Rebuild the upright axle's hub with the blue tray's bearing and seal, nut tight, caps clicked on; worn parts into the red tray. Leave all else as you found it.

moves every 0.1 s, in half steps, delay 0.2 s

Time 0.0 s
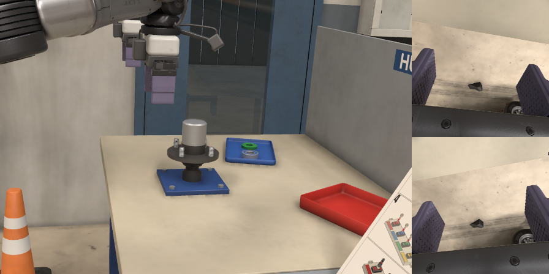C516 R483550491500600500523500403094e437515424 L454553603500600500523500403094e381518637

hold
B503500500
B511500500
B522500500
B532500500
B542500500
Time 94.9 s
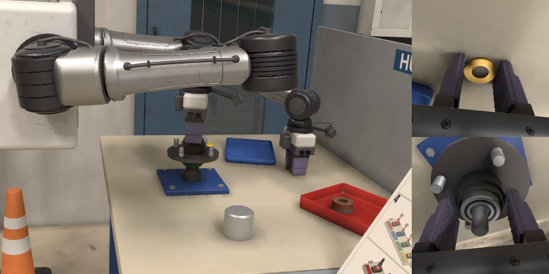C516 R499587555500600500497500400056e530530480 L567616586500600500523500403035e498545621

R503444498e496484498 L500434500e497456507
R505432494e494458487 L499412498e495446511
R516444477500496500500e495456467 L488406493e490440514
R532468451500492500500 L471418486
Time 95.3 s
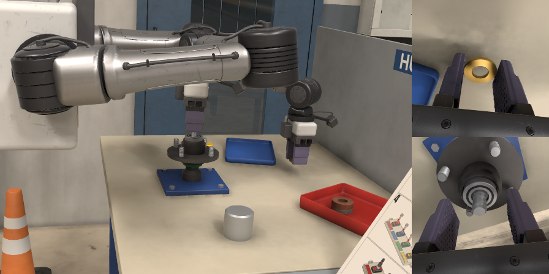C516 R500577554500600500497500400056e530524478 L567603586500600500523500403035e497537623

R545496431500490500484 L446438474
R551512422500488500500 L424456463
R552526421500486500500 L411466459
R552538423498486501500 L408468458e474458530
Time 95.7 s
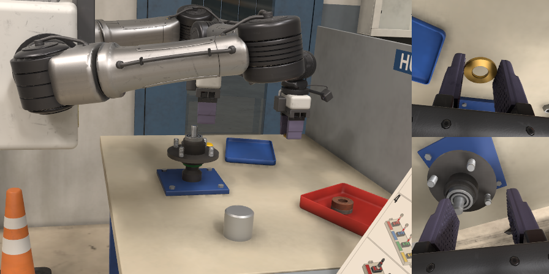C516 R508574541500600501505501400056e529524462 L556588581501600500523500403035e492526630

R548548426498486501500 L407468457e478458520
R546554429499486498500 L405470456e480462516
R544560433499488498500 L405472456e484468511
R542564437500488500500 L406470455e485466506
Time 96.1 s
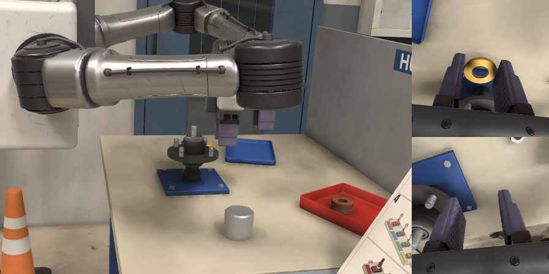C516 R519584525500600500516500401040e526531443 L536582572501600500523500403035e487517635

R534570447500490500500 L406472455e487466499
R524578464499494498500 L405476454
R514574481499496498500 L405482456
R505560494e499528498 L405488456
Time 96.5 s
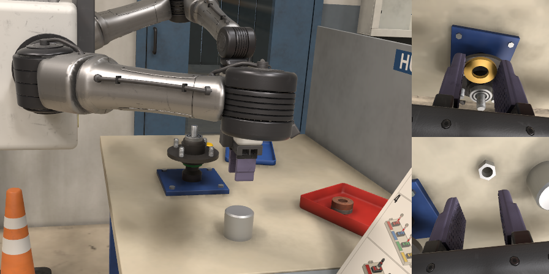C516 R526599513500600500523500403040e522540433 L516575562501600500524500403035e484510636

R502538499e501512502 L424500463
R500516500 L454518476
R500504500 L480522489
hold
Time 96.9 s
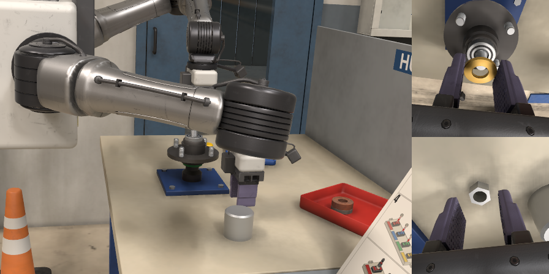C516 R527608512500600500523500403040e522544433 L500576555500600500523500403035e485507632

L499502498
hold
hold
R500514500 L500512500
R500530500 L500524500
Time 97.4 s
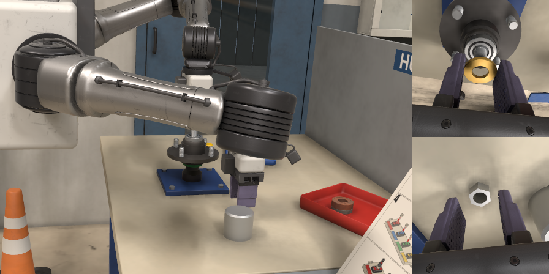C516 R527608512500600500523500403040e522544433 L499577555500600500523500403035e486507632

R500534500 L500530500
R500526500 L500530500
R500514500 L500526500
L500520500
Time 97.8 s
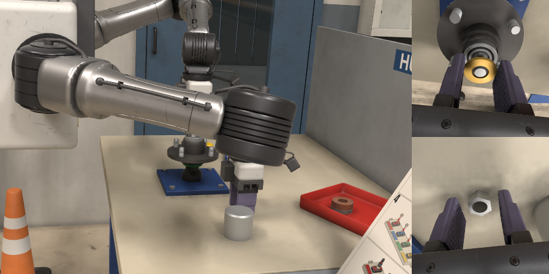C516 R527614512500600500523500403040e522547434 L499582555500600500523500403035e487511631

L500510500
hold
L500500500
hold
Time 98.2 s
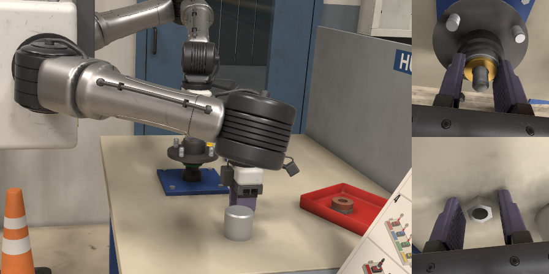C516 R527615513500600500523500403040e522548434 L499586555500600500523500403035e488512631

hold
R500500500500500500460 L500500500500502500515
hold
hold
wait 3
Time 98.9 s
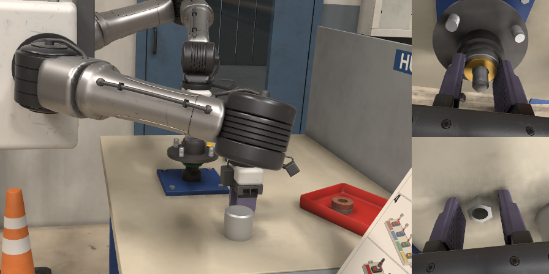C516 R527615513500600500523500403033e522548434 L499586555500600500523500403039e488512631

hold
hold
R500492500500488500500 L500486500
R500478500500466500500 L500462500e488472501
